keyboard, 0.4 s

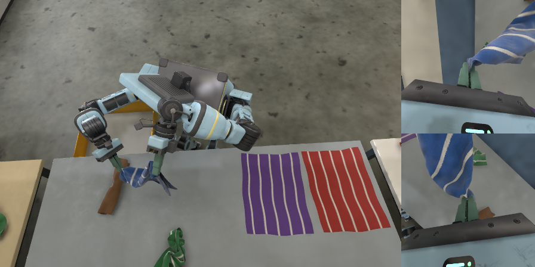R -400 916 298, 35 71 -61, -55 -37 -75, 3. L -178 687 213, -27 59 -76, 20 81 56, 2. Base. Camera 2000, -4 89 45, 100 5 0

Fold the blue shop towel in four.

R> z22 L> x2
